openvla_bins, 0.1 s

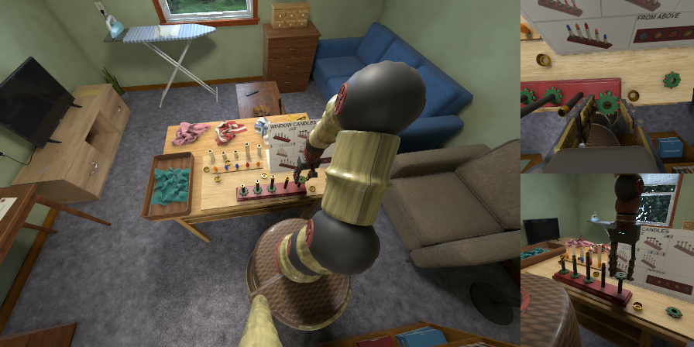R 219 25 910, 0 52 85, 99 -10 7, 50. Camera 926, 0 -52 -85

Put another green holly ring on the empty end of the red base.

127 134 140 128 128 128 79
